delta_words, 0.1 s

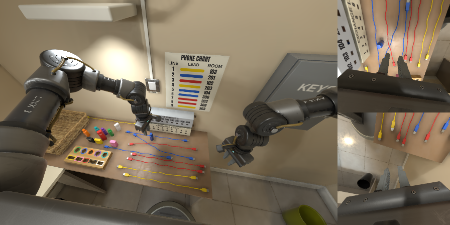R 281 539 213, 0 100 0, -34 0 94, 22. L -135 572 397, 0 100 0, -37 0 -93, 22. Base. Camera 1571, 0 72 70, 100 0 0

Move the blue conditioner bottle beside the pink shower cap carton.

R right 5 down 20 away 1 cw 17 L left 1 down 36 away 27 ccw 11 open 23 B500500500
